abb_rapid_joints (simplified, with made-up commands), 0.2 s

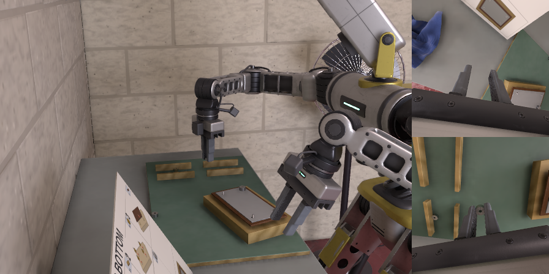R joints 82 60 -79 109 -92 95 -150, 420 -271 101, 0 0 -100, -31 95 0, 15. L joints 45 73 -27 128 -99 89 63, 404 281 165, 39 -17 -90, 23 -93 28, 33. Torso joints 348. Base. Camera 718 1004 585, -21 -93 -31, -97 23 -2
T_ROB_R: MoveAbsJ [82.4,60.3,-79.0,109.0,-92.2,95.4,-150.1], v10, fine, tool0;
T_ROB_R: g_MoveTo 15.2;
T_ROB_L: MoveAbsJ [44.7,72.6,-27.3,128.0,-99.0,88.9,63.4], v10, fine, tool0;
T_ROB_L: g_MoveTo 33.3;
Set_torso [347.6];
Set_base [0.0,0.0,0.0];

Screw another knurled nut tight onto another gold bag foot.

T_ROB_R: MoveAbsJ [82.7,53.9,-78.9,109.9,-92.4,96.3,-151.4], v300, fine, tool0;
T_ROB_R: g_MoveTo 0.2;
T_ROB_L: MoveAbsJ [44.6,72.7,-27.3,128.0,-99.0,88.8,63.4], v10, fine, tool0;
